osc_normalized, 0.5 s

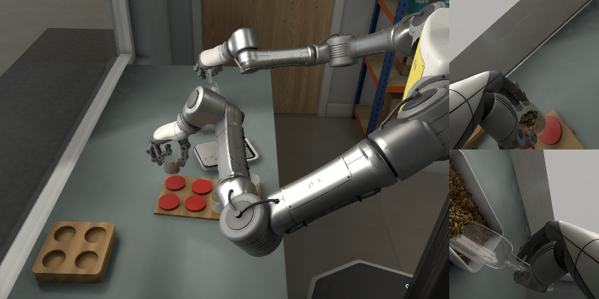R 784 -358 118, 31 -53 -79, 87 48 2, 15, tips 16 35 134, 26 66 135, 7 66 135, -11 47 60. L 689 134 107, 0 0 -100, -99 -16 0, 46, tips 13 -19 134, 25 -81 135, 7 -80 135, -11 -47 60. Base. Camera 210 951 863, 29 -74 -61, -93 -36 0

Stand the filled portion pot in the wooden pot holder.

[-0.104, 0.190, -0.204, 0.374, 0.197, -0.001, 0.99, 0.000, 0.000, 0.000, 0.000, 0.000, 0.000, 0.000, 0.000, 0.000, 0.000, 0.000, 0.000, 0.263, 0.723, 0.010, 0.000, -0.002, 0.422, 0.40, 0.000, 0.000, 0.000, 0.000, 0.000, 0.000, 0.000, 0.000, 0.000, 0.000, 0.000, 0.000, 0.000, 0.000, 0.000]
